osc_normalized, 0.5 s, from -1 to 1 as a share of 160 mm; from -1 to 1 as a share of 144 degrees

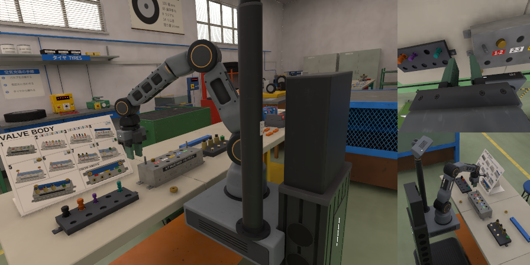R 439 197 986, 1 0 -100, 2 -100 0, 26. Base. Camera -321 617 1262, 67 -70 -24, -73 -68 -7

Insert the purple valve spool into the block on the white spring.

[-0.061, 0.724, -0.175, 0.000, 0.000, 0.000, 0.46, 0.000, 0.000, 0.000]
